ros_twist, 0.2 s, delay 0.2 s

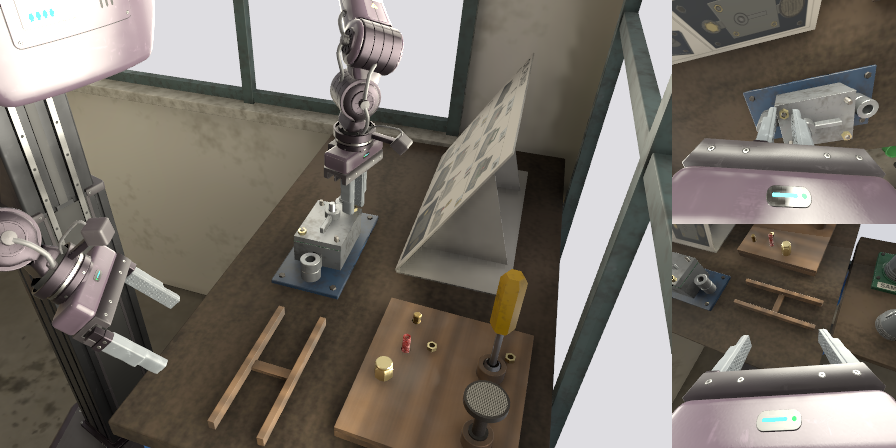R 328 -111 937, 52 44 -73, 64 -77 0, 98. L 341 310 899, 0 0 -100, -2 -100 0, 21. Base. Camera 788 -380 1463, -46 66 -60, 82 58 0

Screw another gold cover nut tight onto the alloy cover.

right_twist: {linear: {x: 0.000, y: 0.000, z: 0.000}, angular: {x: 0.00, y: 0.00, z: 0.00}}
right_gripper: {position: 0.098}
left_twist: {linear: {x: -0.002, y: 0.003, z: -0.002}, angular: {x: 0.00, y: 0.01, z: 2.21}}
left_gripper: {position: 0.021}
cmd_vel: {linear: {x: 0.000, y: 0.000}, angular: {z: 0.00}}
